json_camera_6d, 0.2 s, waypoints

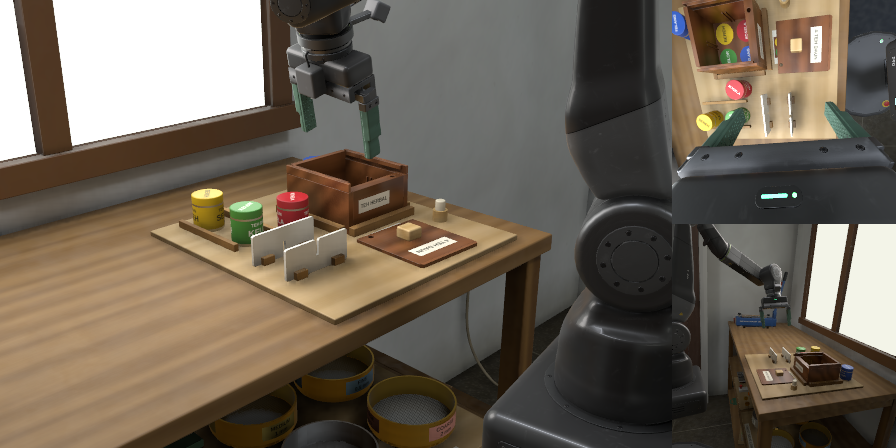R 4 -120 1076, 12 79 60, 70 36 -62, 110. Base. Camera 474, -1 -93 -36
{"arm": {"position": [0.004, -0.120, 1.076], "rotation": [0.704, -0.493, 0.511, 0.700, 0.361, -0.617], "gripper": 0.110}, "base": [0.000, 0.000, 0.000]}

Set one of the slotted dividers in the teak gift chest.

{"arm": {"position": [-0.017, -0.101, 1.067], "rotation": [0.694, -0.508, 0.511, 0.697, 0.292, -0.655], "gripper": 0.070}, "base": [0.000, 0.000, 0.000]}
